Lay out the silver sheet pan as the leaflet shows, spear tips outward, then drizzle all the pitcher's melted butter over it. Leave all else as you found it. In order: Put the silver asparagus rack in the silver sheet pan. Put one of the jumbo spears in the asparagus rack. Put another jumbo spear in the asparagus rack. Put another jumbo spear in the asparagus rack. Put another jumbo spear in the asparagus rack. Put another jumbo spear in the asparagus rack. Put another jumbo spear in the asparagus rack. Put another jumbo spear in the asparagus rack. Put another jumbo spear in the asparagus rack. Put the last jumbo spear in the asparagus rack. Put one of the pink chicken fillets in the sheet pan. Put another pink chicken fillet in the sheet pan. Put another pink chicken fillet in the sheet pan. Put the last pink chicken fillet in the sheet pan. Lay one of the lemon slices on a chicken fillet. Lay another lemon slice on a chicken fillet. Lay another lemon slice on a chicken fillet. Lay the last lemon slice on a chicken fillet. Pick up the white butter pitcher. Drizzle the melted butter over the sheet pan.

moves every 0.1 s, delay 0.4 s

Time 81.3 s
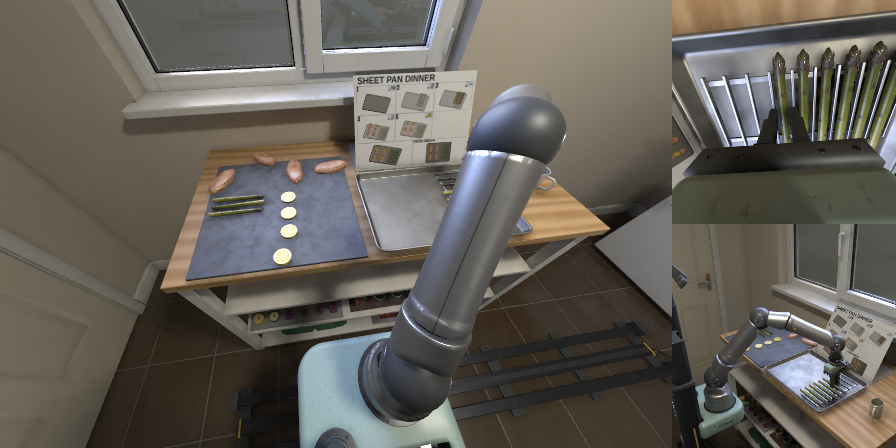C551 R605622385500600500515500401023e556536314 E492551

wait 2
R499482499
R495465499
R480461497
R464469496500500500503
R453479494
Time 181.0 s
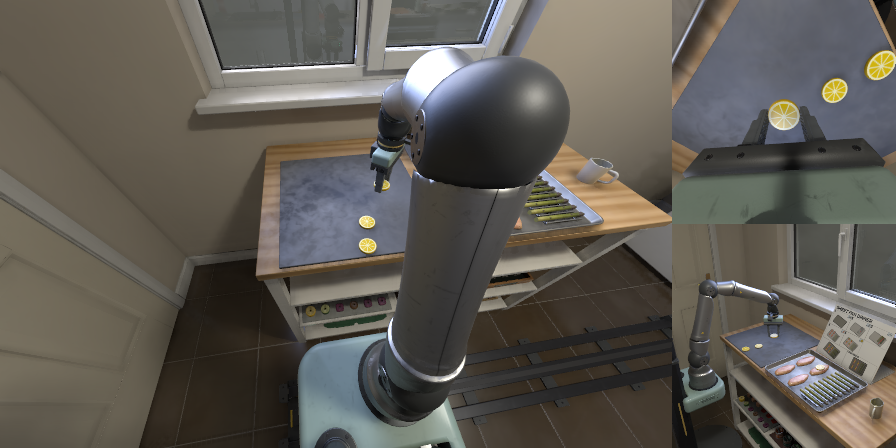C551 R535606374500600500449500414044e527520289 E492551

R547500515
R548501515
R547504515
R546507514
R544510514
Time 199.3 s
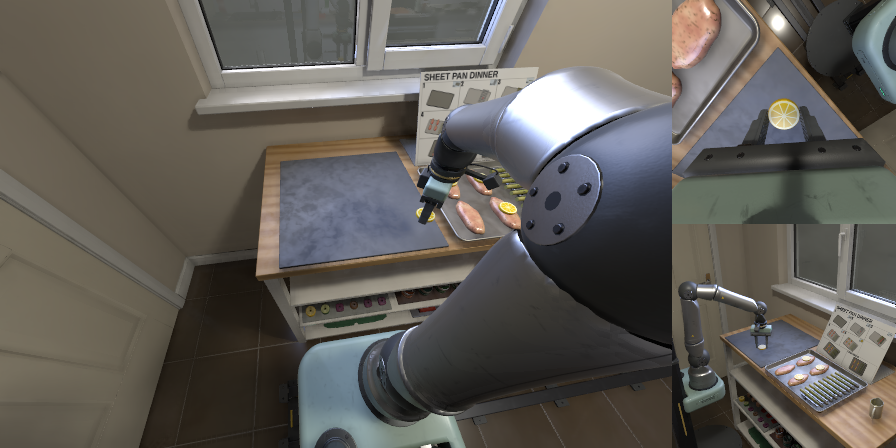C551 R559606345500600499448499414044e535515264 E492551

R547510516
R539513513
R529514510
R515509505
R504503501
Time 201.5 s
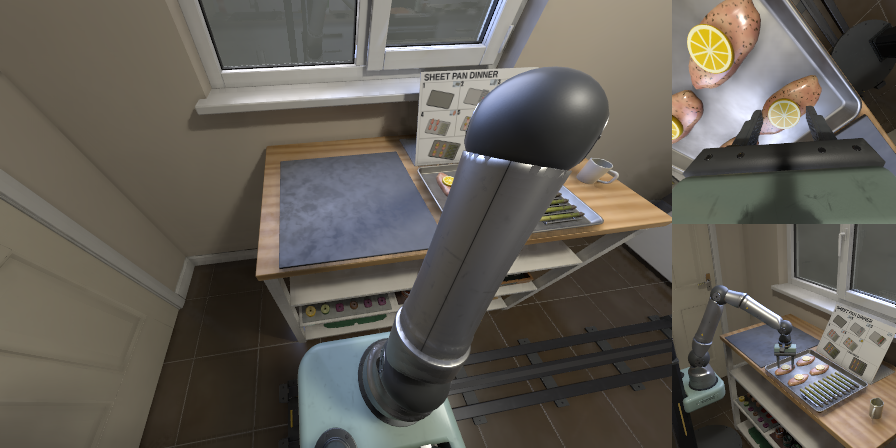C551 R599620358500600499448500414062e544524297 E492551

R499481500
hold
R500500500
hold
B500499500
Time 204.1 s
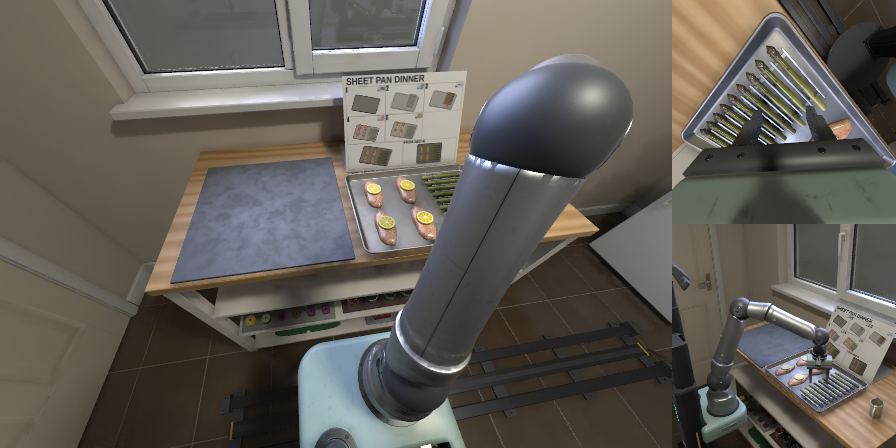C551 R599606358500600499448500414062e543522293 E492551

R523479511506505504500
R535490517510508508526
R541496520512508509500
R542498520513508509500
R542499520512509510500
R542500520512509510500
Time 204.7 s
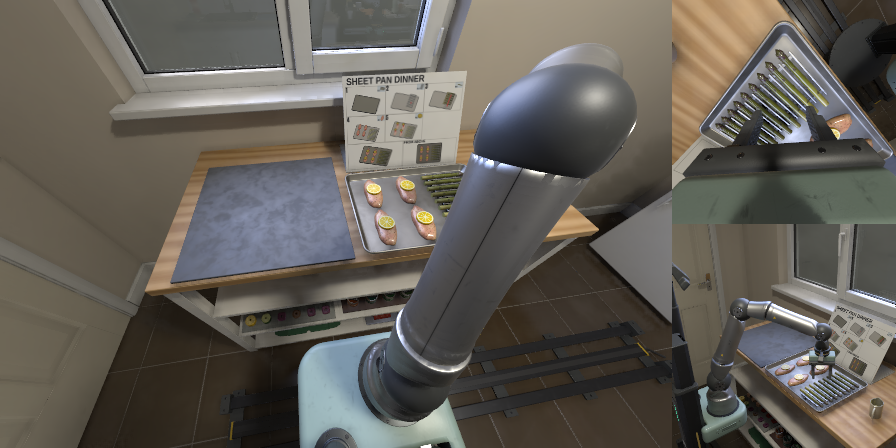C551 R604598361498600503446502416062e545522294 E492551

R542501520512509510500
R541502520511508511500
R541506520511508512500
R541509520511508512500
R540513519511508512500
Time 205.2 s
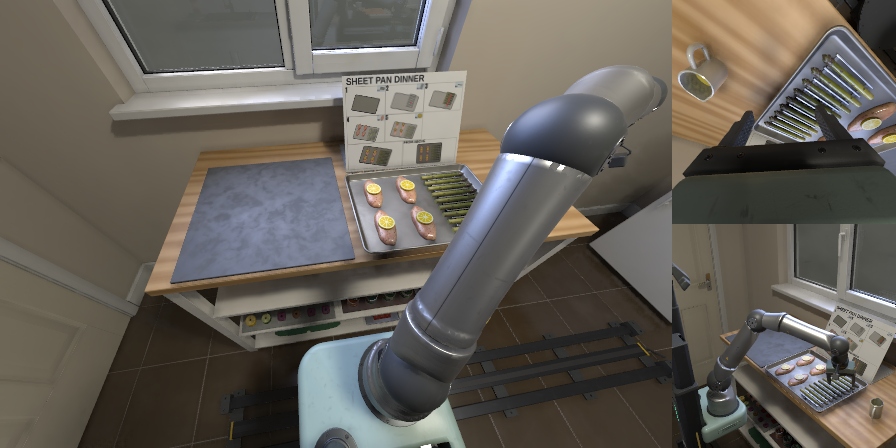C551 R627597372482595527432508427088e563533305 E492551

R537516518511508512500
R531517515509506511500
R524516512507505509500
R513510507505503505500
R504504502
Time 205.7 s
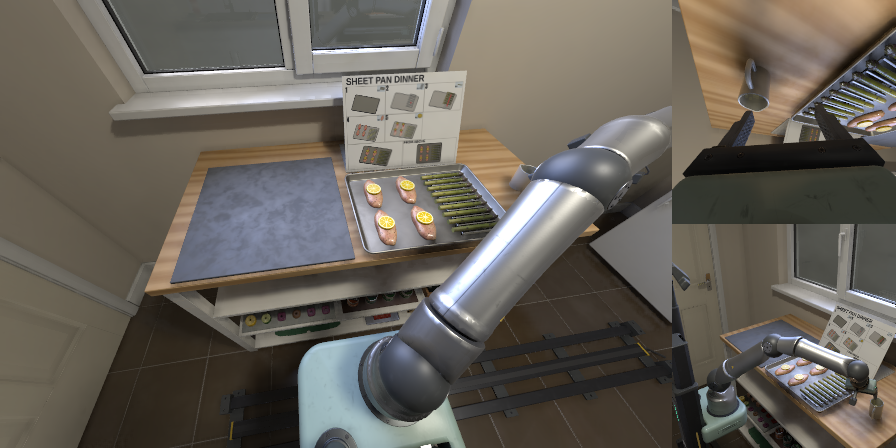C551 R649600383468582548420504440088e589553310 E492551

R500500501
hold
hold
hold
hold
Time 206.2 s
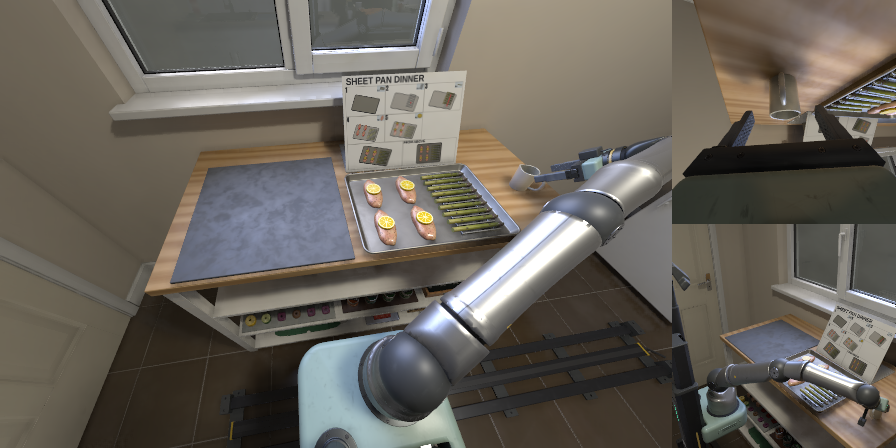C551 R660607388462571559416500446088e603571309 E492551

R499500500
R498500500
hold
hold
hold
R495510508
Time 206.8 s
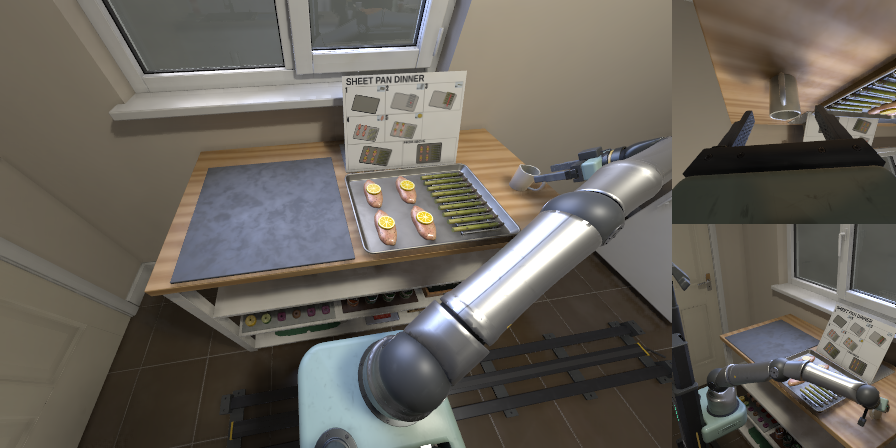C551 R660607388462571559416500446088e603570309 E492551

R491520516500501500500
R488523520
R489521518
R491518515
R494513510
R497506505
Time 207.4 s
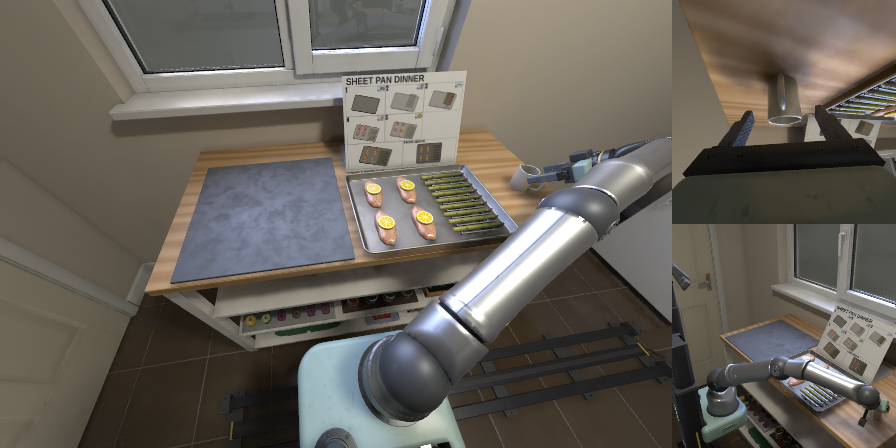C551 R658611391462571559416500446088e601570311 E492551

R499502501
hold
hold
R500500500500500500460
R500500500500500500460
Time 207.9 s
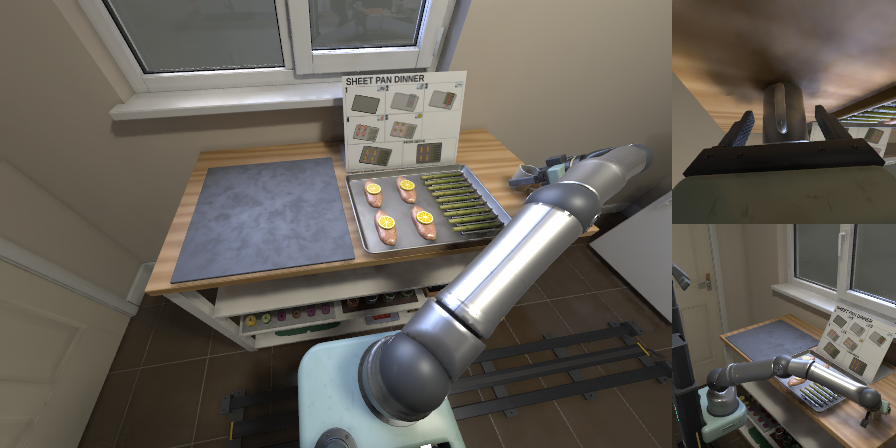C551 R653619398463571559415500447088e599571315 E492551

R500500500500500500460
R500500500500500500460
R500500500500500500490
R500500500500500500490
R500500500500500500490
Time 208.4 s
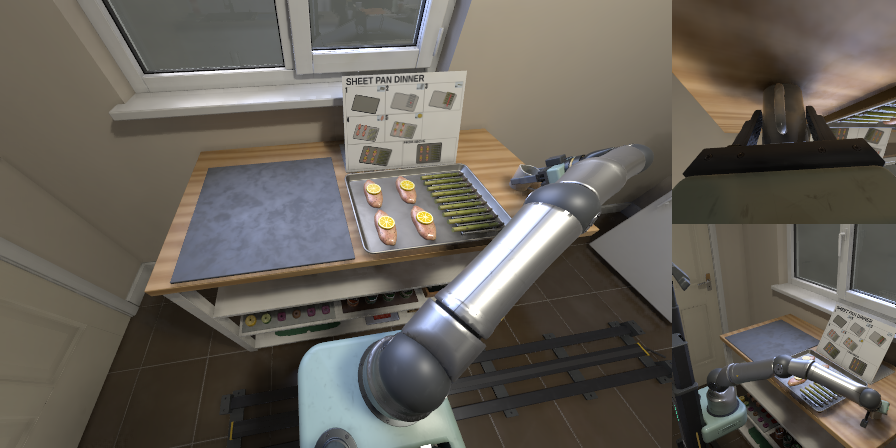C551 R653619398463571559415500447055e599570315 E492551

hold
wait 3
R500489500
R500479499
R499473498499498497500
R499474496498495494500
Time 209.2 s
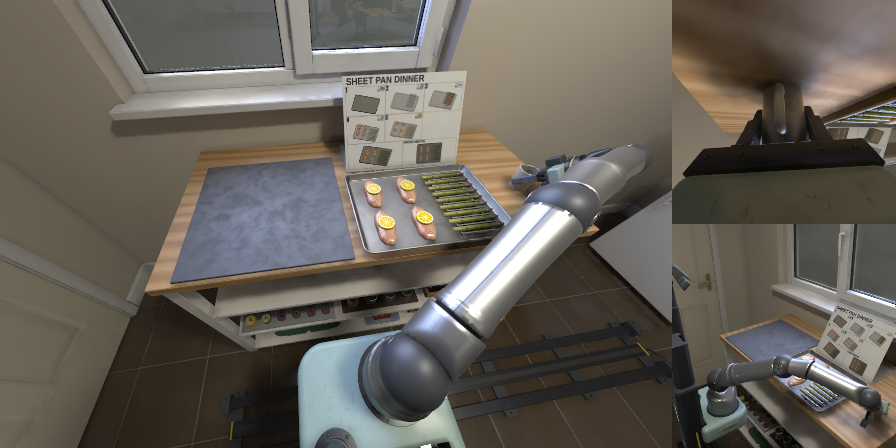C551 R653619398463571559415500447055e599570315 E492551

R495478493498492492500
R493485489498491490500
R490490486497491489500
R489492483497491489500
R489495482497490490500
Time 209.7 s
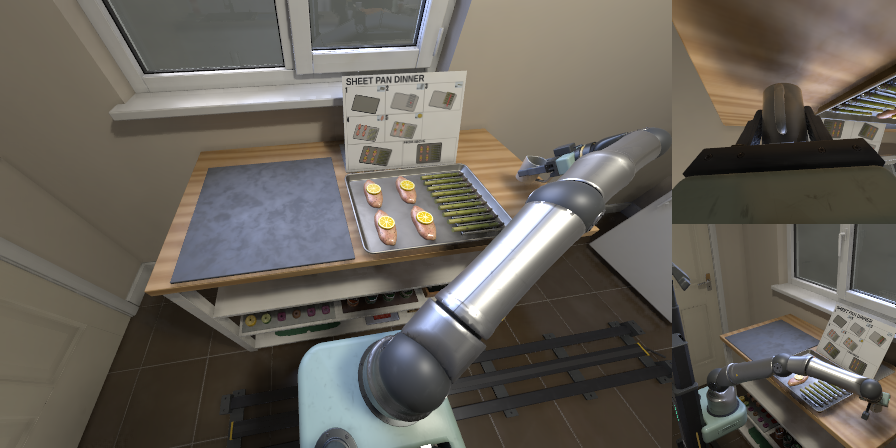C551 R653609397464574557417503444055e598569314 E492551

R489497481496489490500
R488499481496489491500
R487500482496490491500
R489501482496490491500
R489501482495489491500
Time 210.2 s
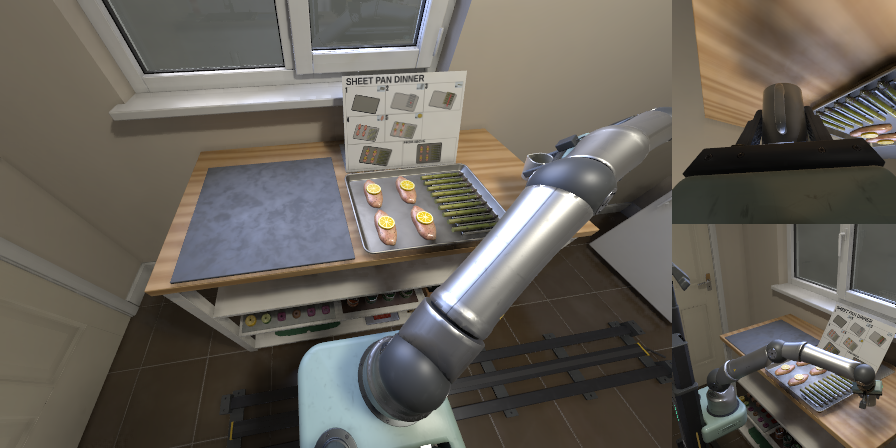C551 R648604389470583548431516430055e589555313 E492551

R489501482495489491500
R488501482495489492500
R488501481495488492500
R489502481495488492500
R489502482495489493500
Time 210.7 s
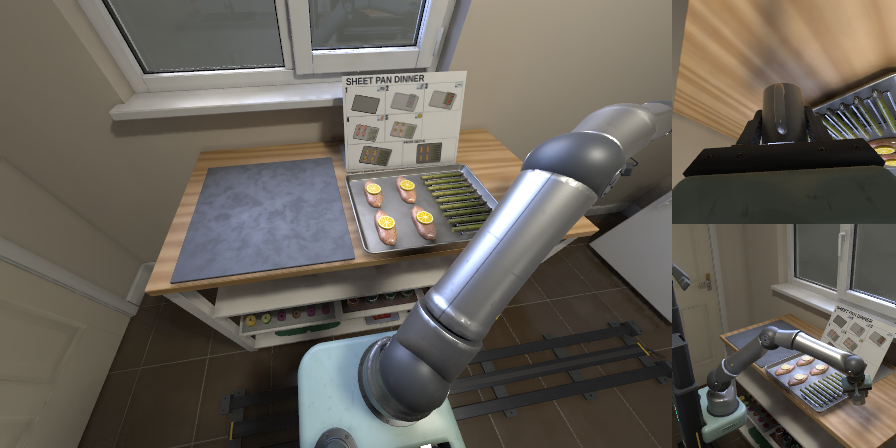C551 R642604379477591536450520416055e578544310 E492551

R489501482495489493500
R488501482495488494500
R488501482494488494500
R489501482494488494500
R489500481494488494500
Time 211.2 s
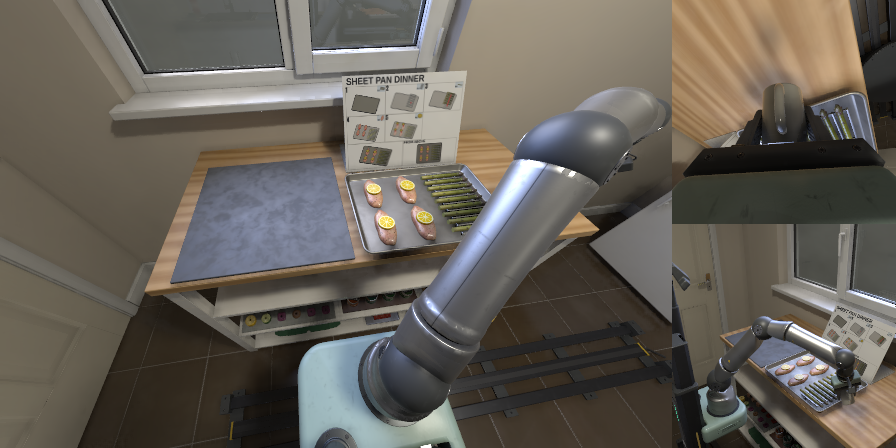C551 R635605369485596523472518406055e569536307 E492551

R489500481494488494500
R488501482493488495500
R489501483493489496500
R491501485494490496500
R494500491497494498500
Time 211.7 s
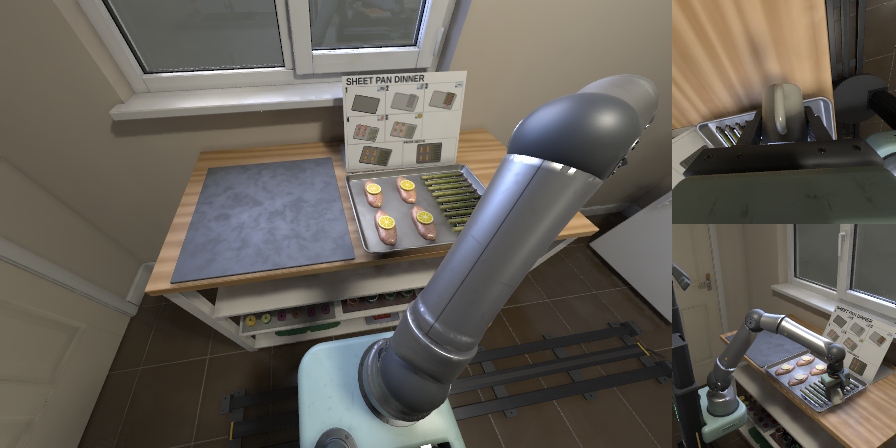C551 R629606359493599510497510401055e561530302 E492551

R498499497
hold
hold
hold
R500501501500500495500
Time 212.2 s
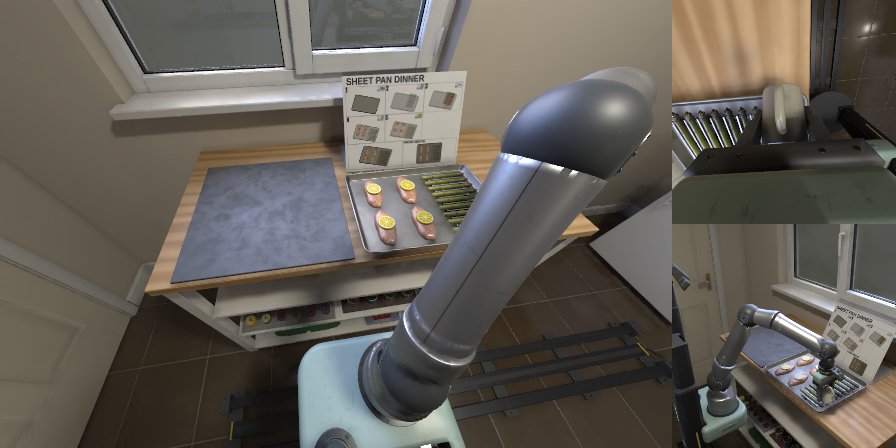C551 R624607351499600500516500401055e555526297 E492551

R500502502501500490500
R500501501502500488500
R501500501502500488500
R500500505501500492500
R498500511501500496500
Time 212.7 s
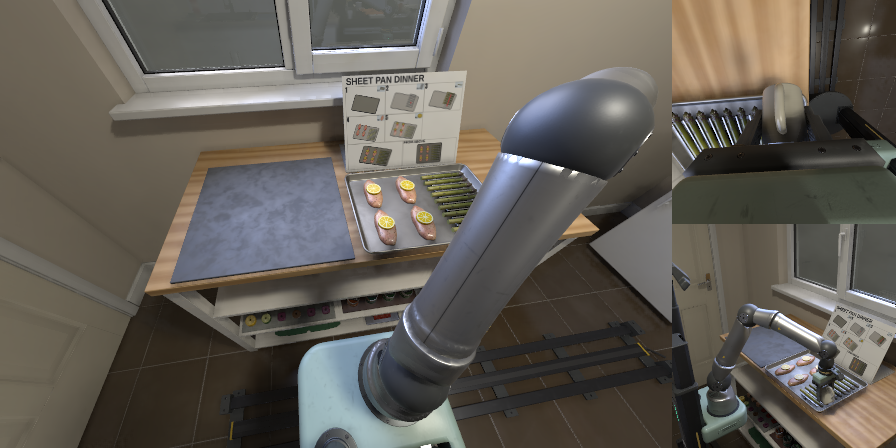C551 R624607351502600499516499401055e554525297 E492551

R498500519501500497500
R496500526500500497500
R495501533500500497500
R494500538501500497500e497511524
R494500540
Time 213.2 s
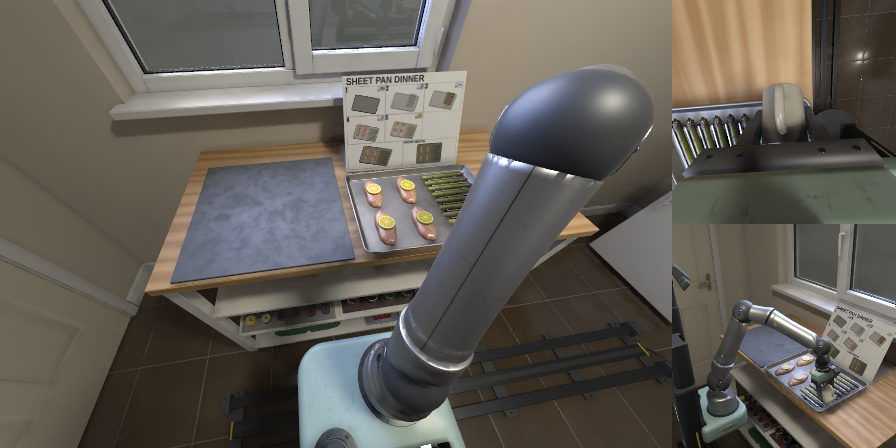C551 R624608353518598502516499401055e548523294 E492551

R493500540500499498500
R494500539500500498500
R493500540501500498500
R494501540
R494500540501500499500
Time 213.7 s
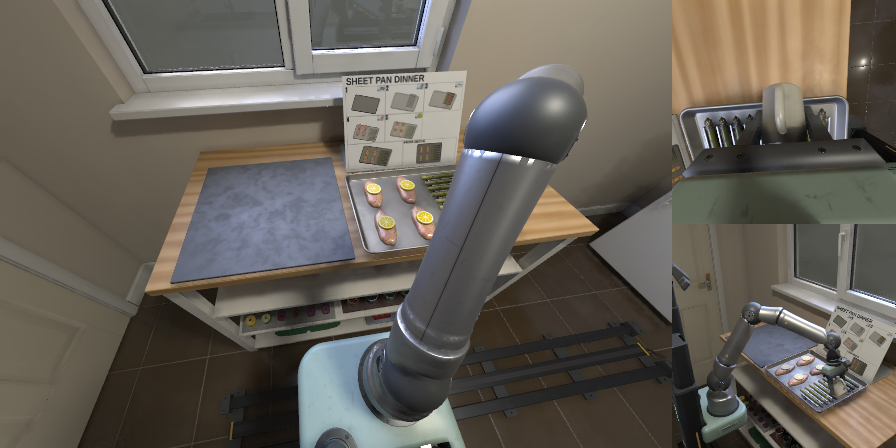C551 R621608372523597503516499401055e548528306 E492551

R493500540
R490500538500500498500
R482500530
R472500520501499498500
R467499502
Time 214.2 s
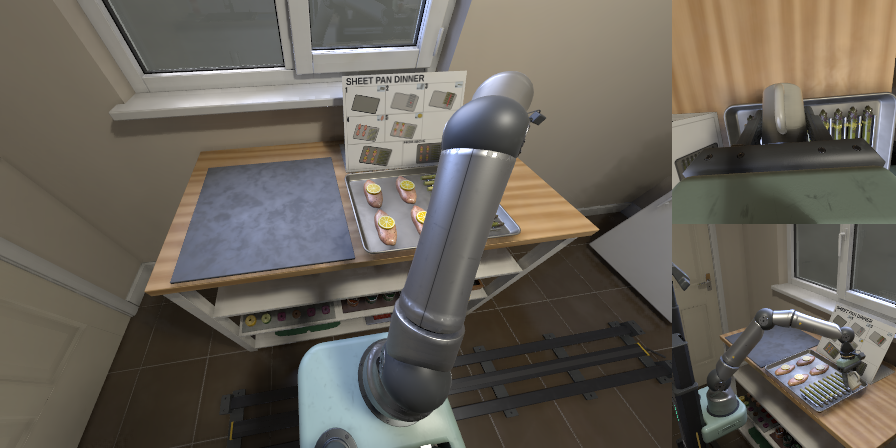C551 R617608394526597503516499401055e549538320 E492551

R468499487501500499500
R481499472500500499500
R494500464500500498500
R502500460
R504499460
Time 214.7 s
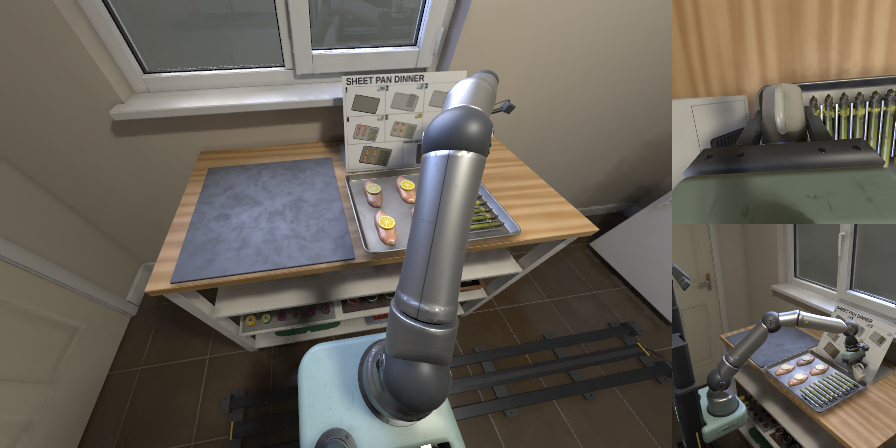C551 R606609406528596504516499401055e544543326 E492551

R507499460499500499500
R506499460499500498500
R506499460500500498500
R506499459
R506500459500501499500
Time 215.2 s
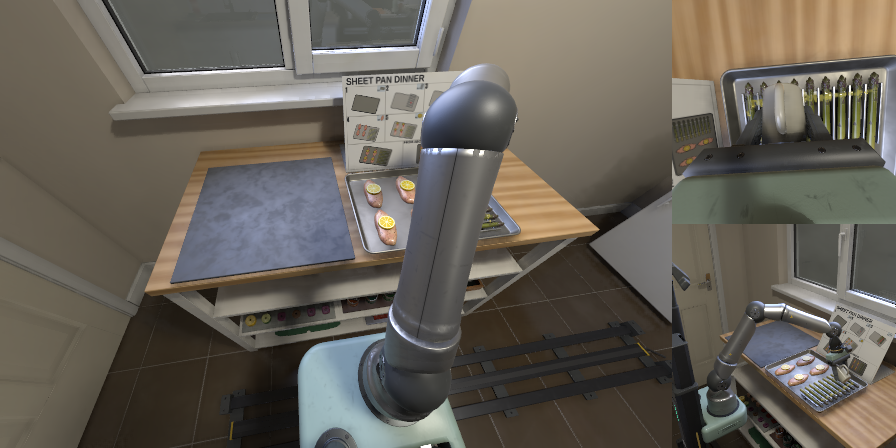C551 R602609388531595505516500401055e538530310 E492551

R506500460500501498500
R502499461
R495499463500500499500
R481499472500500498500
R469500482
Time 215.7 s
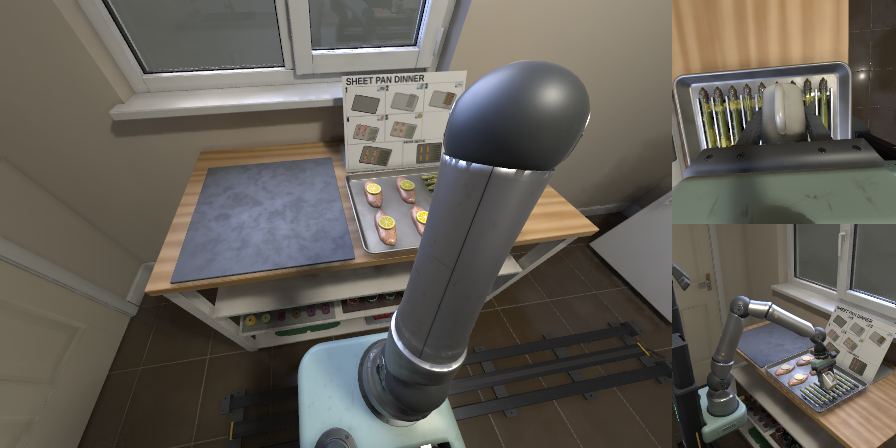C551 R605609365533594505516500401055e537521293 E492551

R462500489499500499500
R460500492500500499500
R460500493500500498500
R460500494
R460500494500500499500
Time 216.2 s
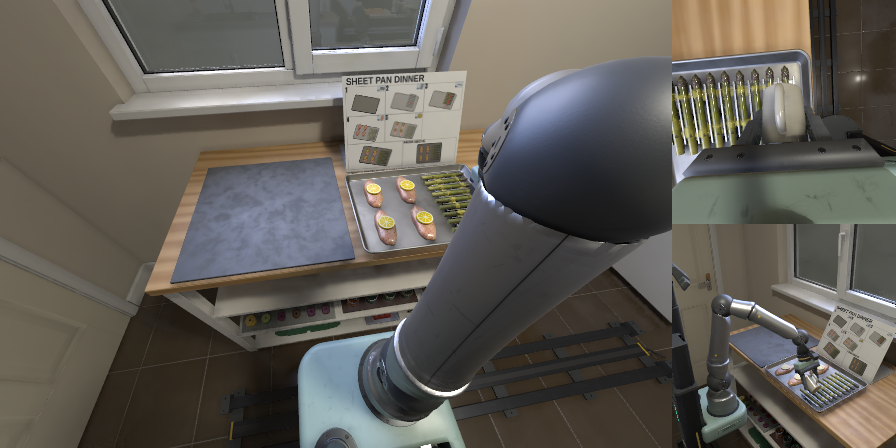C551 R598609348536593506516500401055e536516274 E492551

R460500493500500499500
R460500494500500498500
R460500495
R460500494500500499500
R460499494500500498500
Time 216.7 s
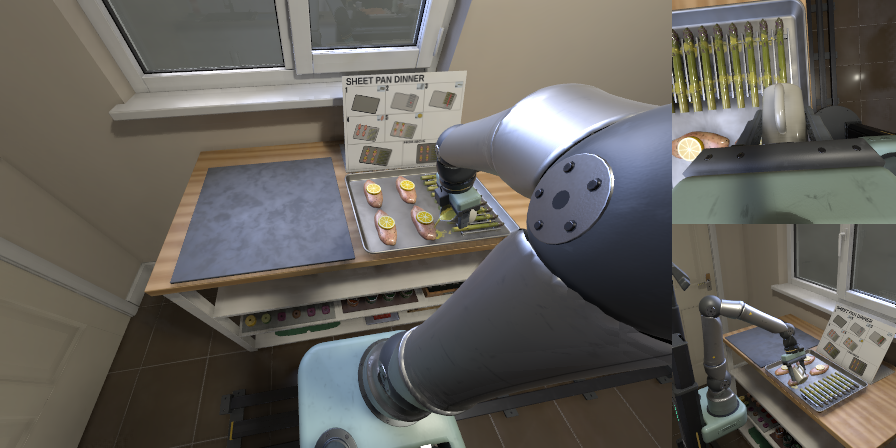C551 R576609344539592506516499401055e536515261 E492551

R460499496500500498500
R461499501500500498500
R468499514500500498500
R478500528500500498500
R489500536501500497500
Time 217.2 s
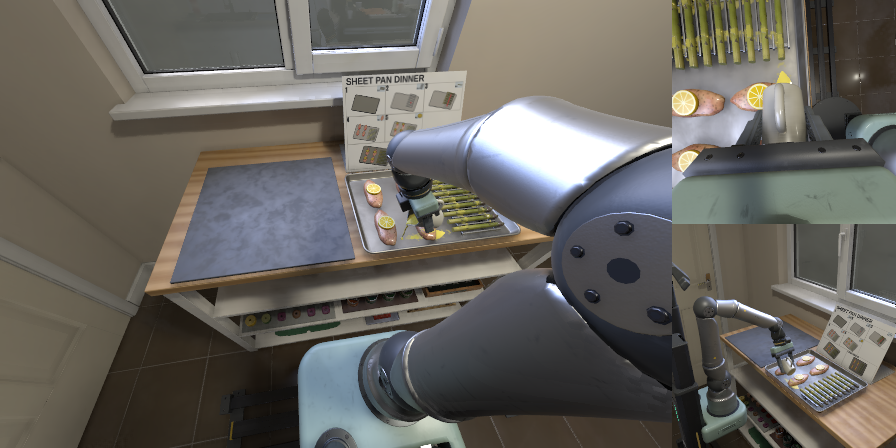C551 R554609341543590506516499401055e536515257 E492551

R498499538501500497500
R514498532501500497500
R528498523501500497500
R536498513501499497500
R538498508501499497500
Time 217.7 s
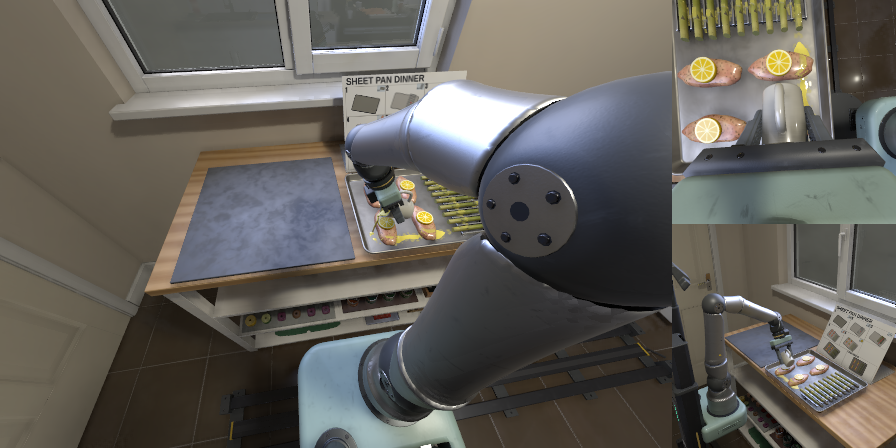C551 R539608351547588506516499401055e530515268 E492551

R540498506501500497500
R540498506501500497500
R540498506500500496500
R540498506501500496500
R539499508501500496500
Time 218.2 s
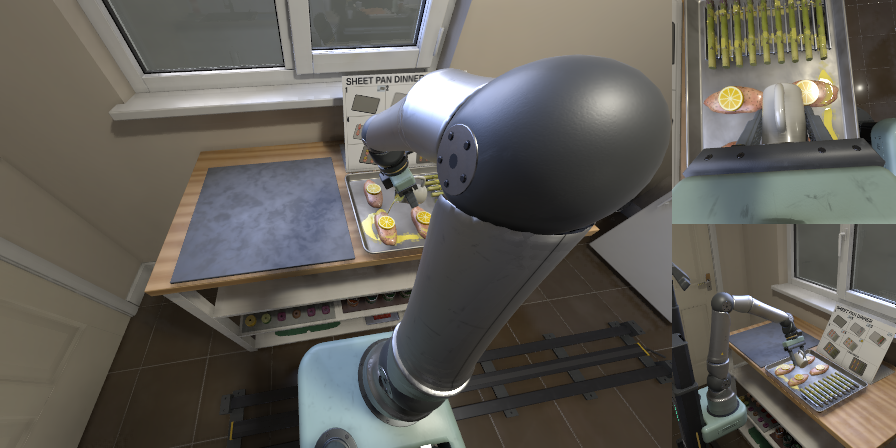C551 R554608362551586508516499401055e529517277 E492551

R537498510501500496500
R529498519501500496500
R519498529501500496500
R506498536500500496500
R497498539500500496500
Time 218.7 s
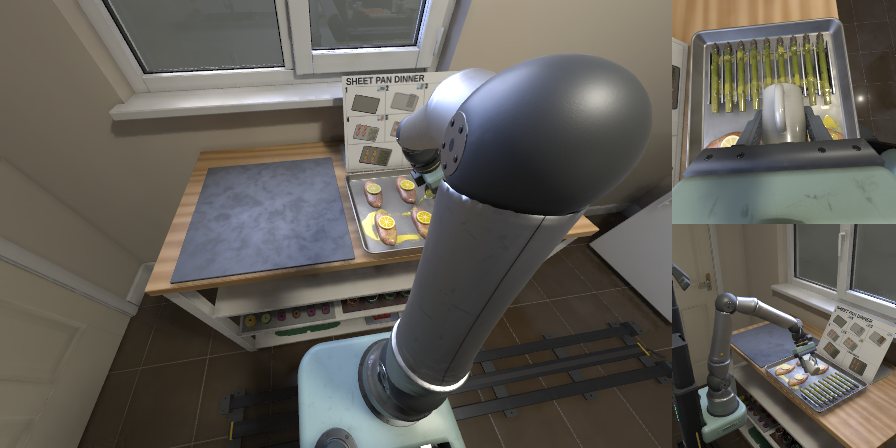C551 R576607366557582508516499401055e531518282 E492551

R492499540501499496500
R491499539501499496500
R486498536501500495500
R478498531501500495500
R469498518502500495500
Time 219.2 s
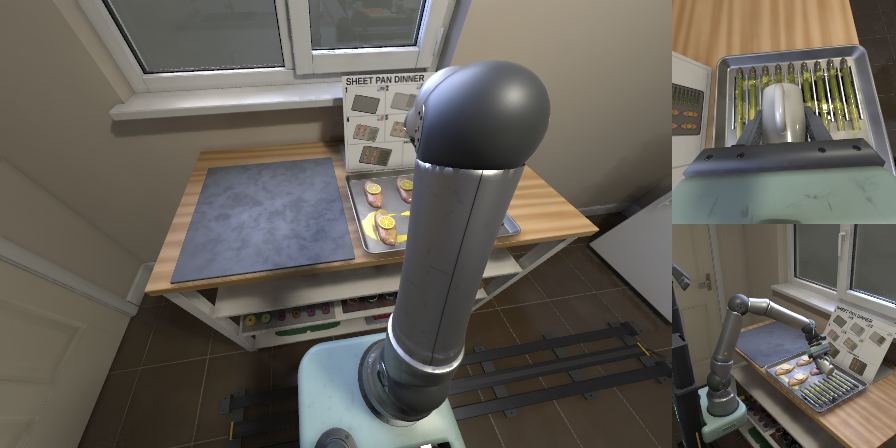C551 R584606382562578509515499401055e529523297 E492551

R462497505502500494500
R457496497501499491500
R455496494501500488500
R455496492502500488500
R456496493502500489500
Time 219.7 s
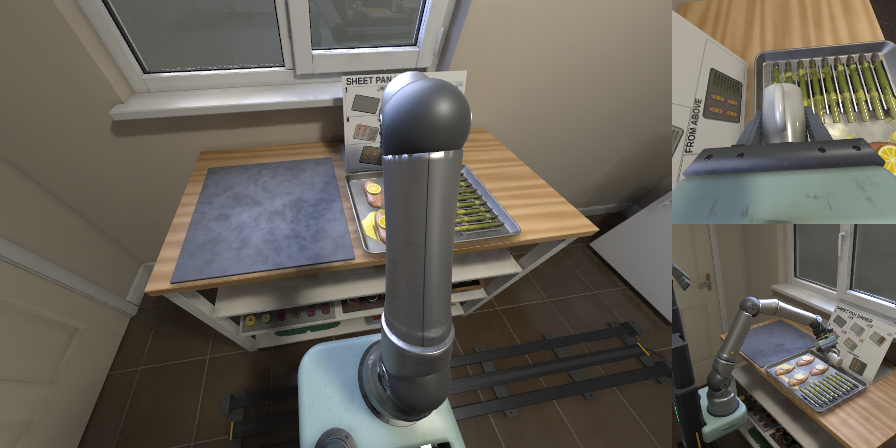C551 R574606399569572510516499401055e523530310 E492551

R462497494501500491500
R469499495501500493500
R477498496501500496500
R483499497500500497500
R491499499
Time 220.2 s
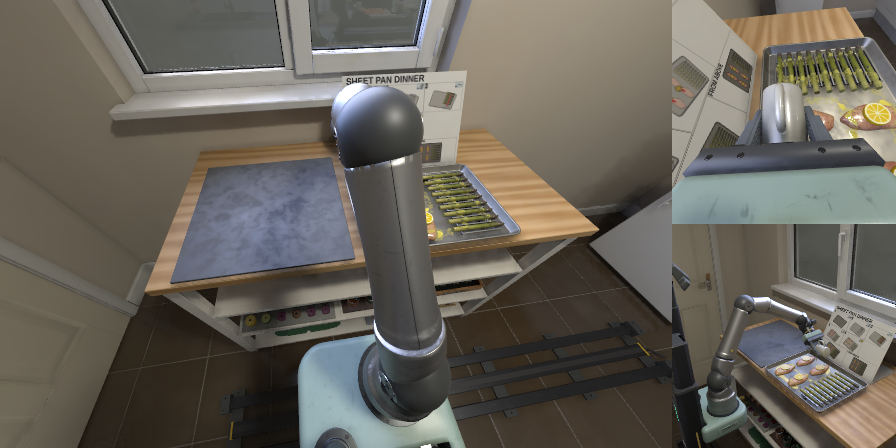C551 R549603396581557513516500401055e509531307 E492551

hold
R500500500
hold
hold
R499498500501500496500
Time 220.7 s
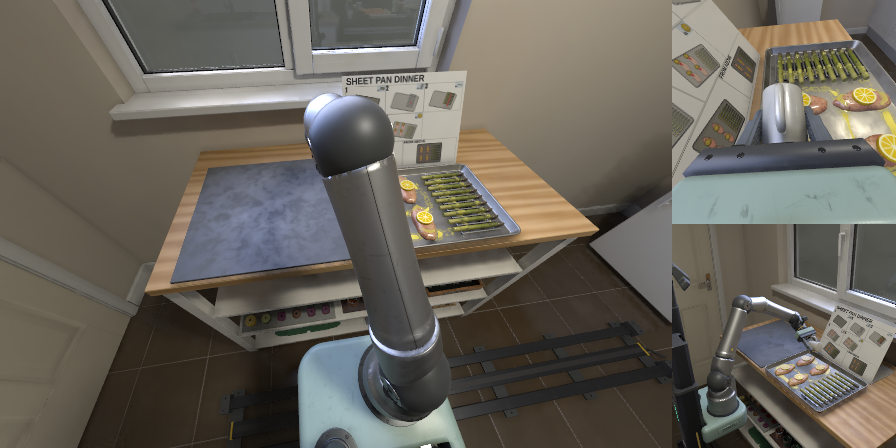C551 R538603394586550514516499401055e503533307 E492551

R498497500501500492500
R497498500501500493500
R499498500501500495500
hold
R500500500500500499500
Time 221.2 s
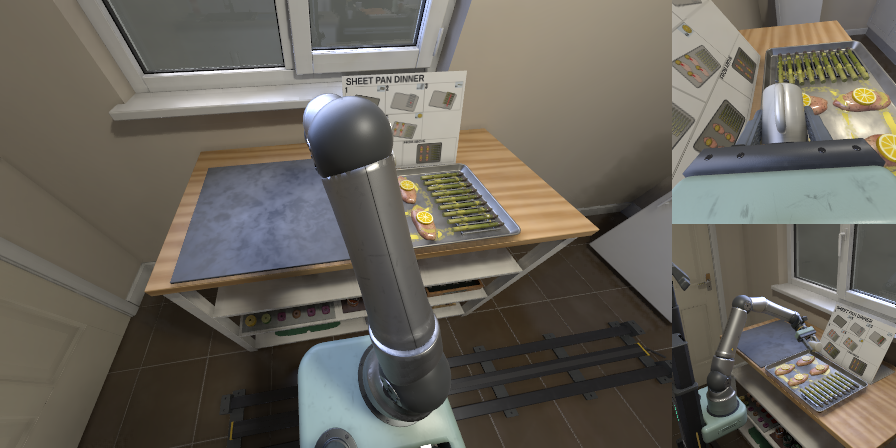C551 R537602394587548514516499401055e502533307 E492551

R500500500
hold
hold
R513500500505501506500
R527501500510501512500
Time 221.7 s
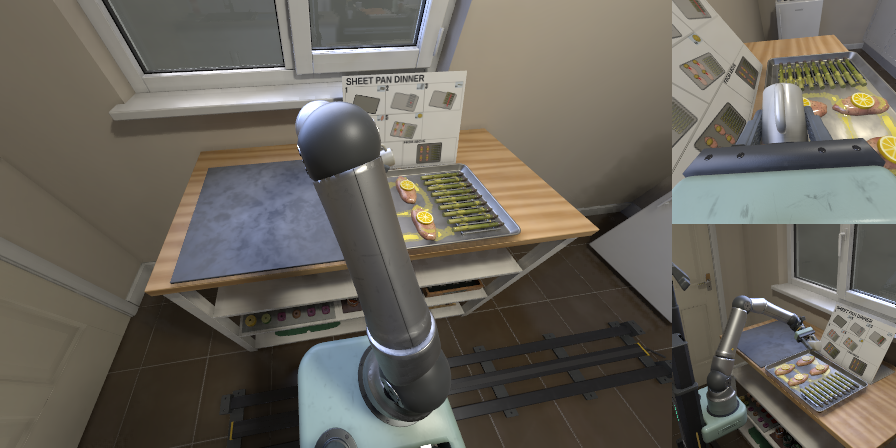C551 R537602394590541514516499401055e500535308 E492551

R534502500511501514500
R532502501511502514500
R533501501511503515500
R533501501511502515500
R532501501510502515500
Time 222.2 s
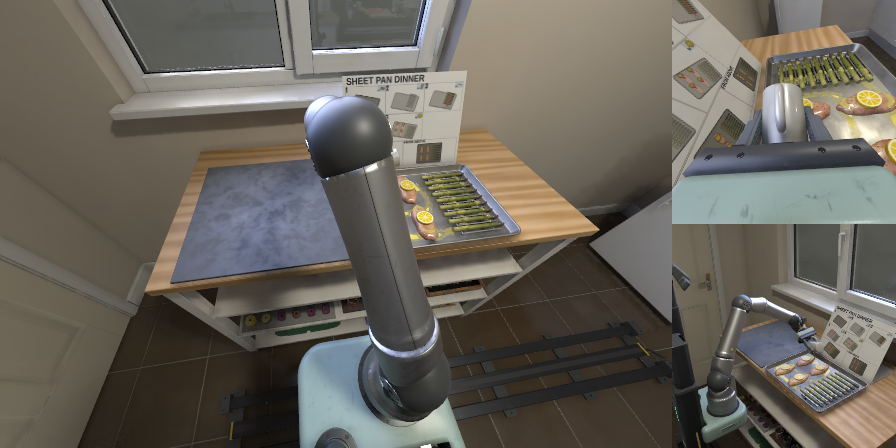C551 R542602395587547517515508401055e504532306 E492551

R531500501510503515500
R532501501510504516500
R532501501510504516500
R532500501509504515500
R531500501509504515500
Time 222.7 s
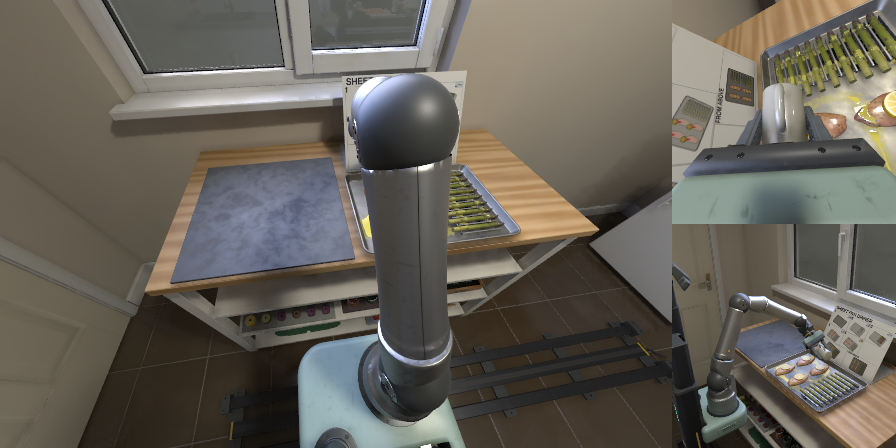C551 R561603395572565525505530405055e517525299 E492551

R531500501508504516500
R531500501508504516500
R531500501508504516500
R531499501508505516500
R531499501507505516500
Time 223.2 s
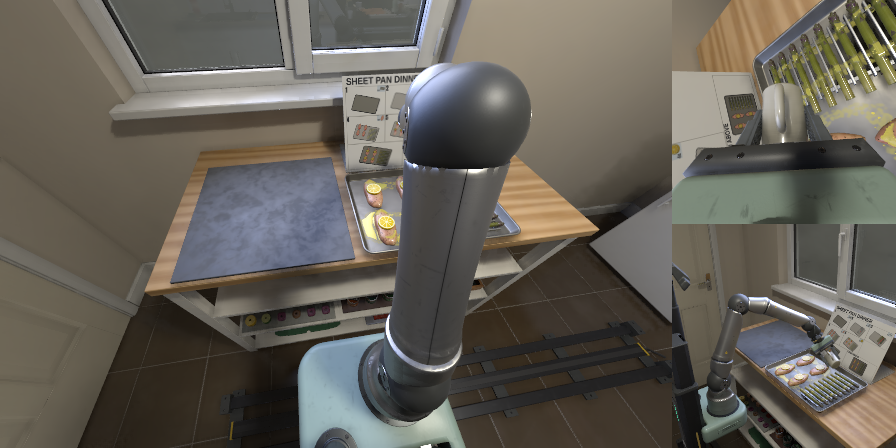C551 R578604396552579533486546412055e528522296 E492551

R530500501506505517500
R531499501506505517500
R531499501506505517500
R531499501506505517500
R531499501506505517500
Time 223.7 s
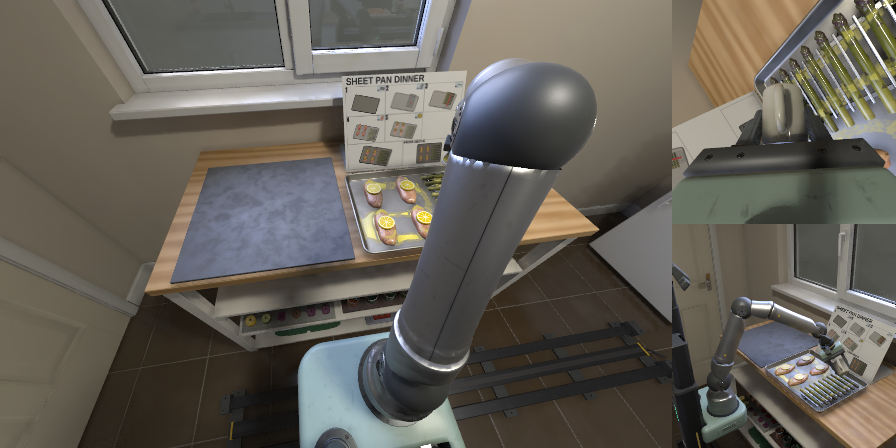C551 R595604397530586541463550422055e540523296 E492551

R531499501505505517500
R531499501504505517500
R531498501504505517500
R531498501504505517500
R531498501503505518500
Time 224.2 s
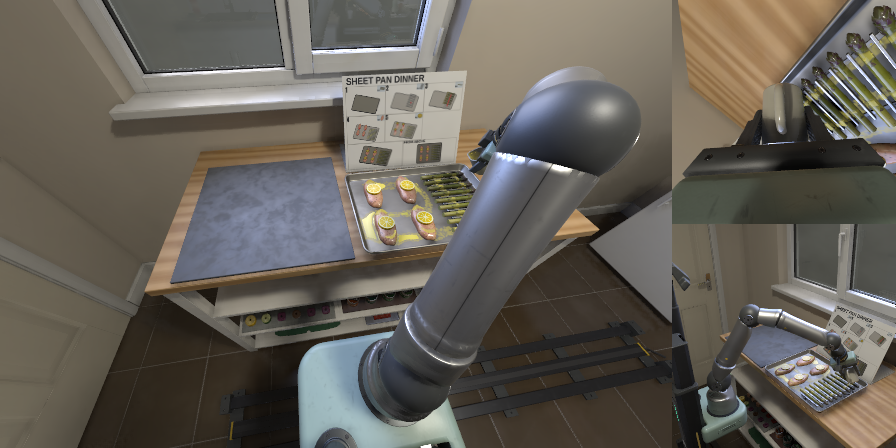C551 R613603397506587549441542431055e556527300 E492551

R531498501502504518500
R531498501502504518500
R532500501502504517500
R534506501502504514500
R534514500501503511500
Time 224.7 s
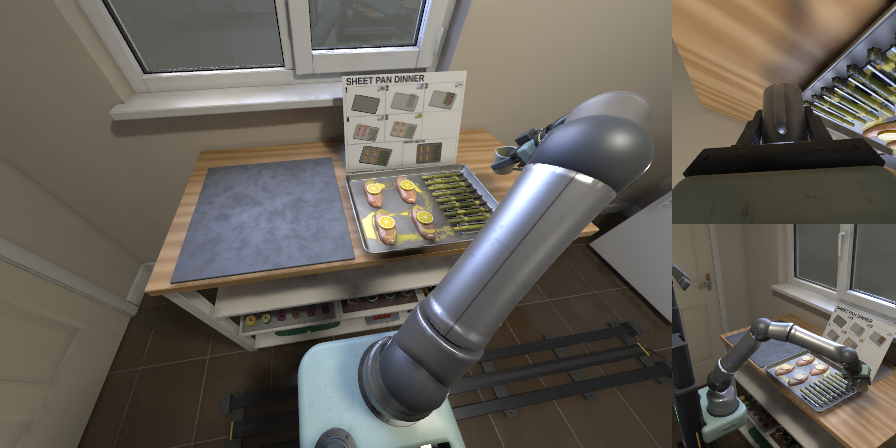C551 R630603398482582555423523440055e575538305 E492551

R527522500501501506500
R519525500501501502500
R509515501
R503505500
hold
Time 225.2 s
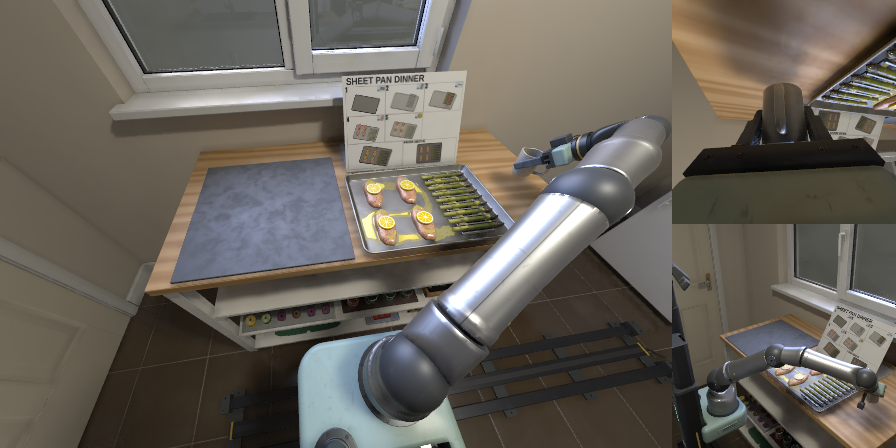C551 R648605398464572558416501446055e597561310 E492551

hold
hold
R501507500
R501514500
R501515500
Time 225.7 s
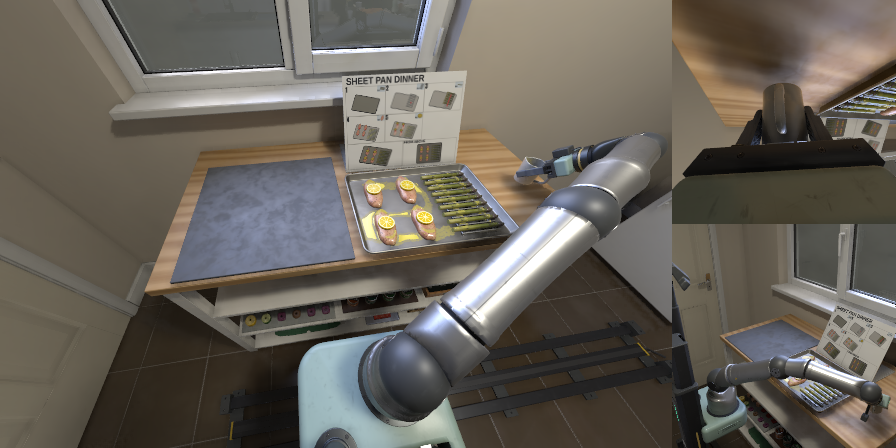C551 R653612398463571559415500447055e601569311 E492551

R500511500
R500508500
R500504500
hold
R500501500500500500529
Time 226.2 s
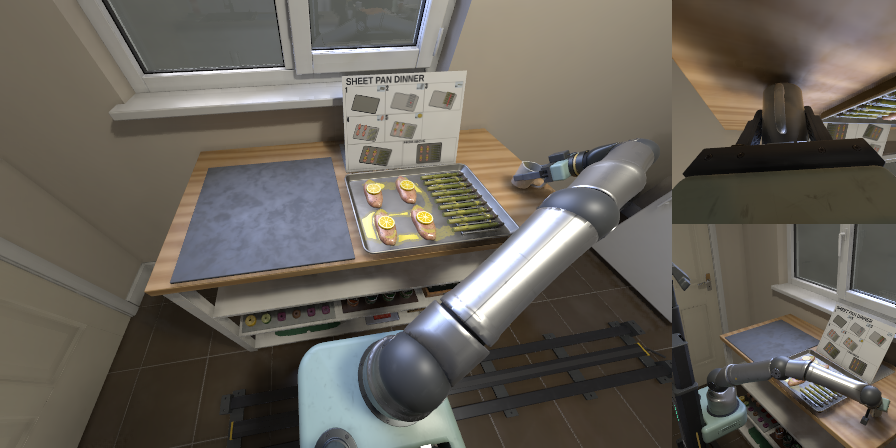C551 R653617398463571559415500447055e602570311 E492551

R500500500
hold
hold
hold
hold
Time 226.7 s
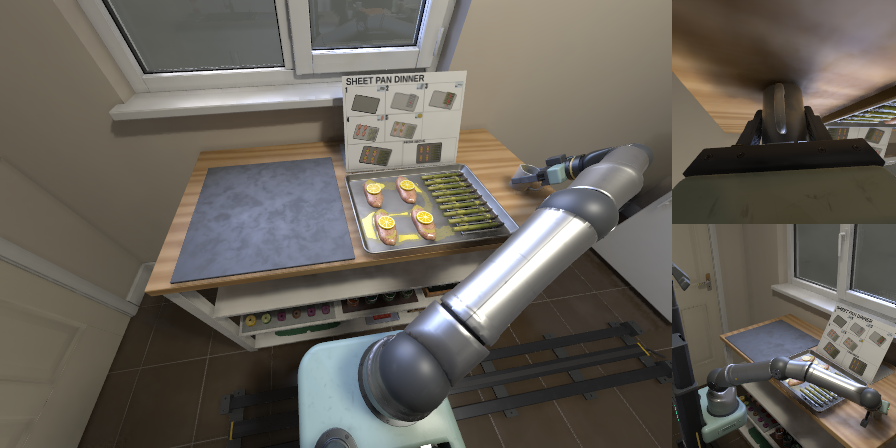C551 R653619398463571559415500447056e602570311 E492551

R505490492
R510480484
R513471479
R512467481500499500526
R509461487
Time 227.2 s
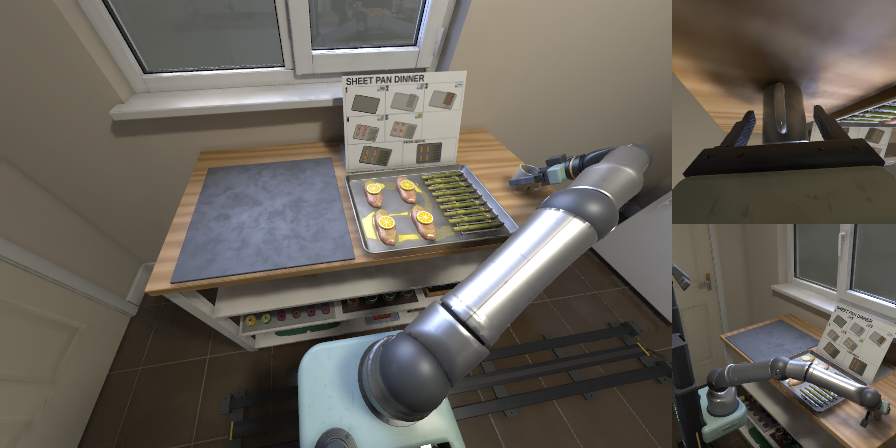C551 R653619398463571559415500447084e602570311 E492551

R505460494
R501467498
R499482498e510525505
R499494500e503512501
hold
